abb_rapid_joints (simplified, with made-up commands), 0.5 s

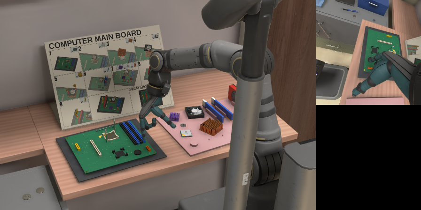R joints 0 12 22 103 12 68 -40, 364 167 968, -43 -31 -85, 36 81 -47, 61, tips 13 -11 103, 13 89 104, 5 37 62. Torso joints 501. Base. Camera -779 674 1831, 78 -34 -52, -40 -92 1
MoveAbsJ [-0.2,11.8,22.2,103.3,12.2,67.6,-40.4], v10, fine, tool0;
g_MoveTo 60.7;
Set_thumb [12.7,-10.6,103.2];
Set_index [13.1,88.8,103.9];
Set_middle [5.0,36.6,62.4];
Set_torso [501.2];
Set_base [0.0,0.0,0.0];

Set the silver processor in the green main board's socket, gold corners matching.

MoveAbsJ [28.6,13.0,31.1,106.4,26.2,63.1,-80.0], v300, fine, tool0;
g_MoveTo 60.5;
Set_thumb [12.6,-10.3,103.3];
Set_index [13.8,89.0,104.3];
Set_middle [4.8,36.1,63.2];
Set_base [0.0,0.1,0.0];
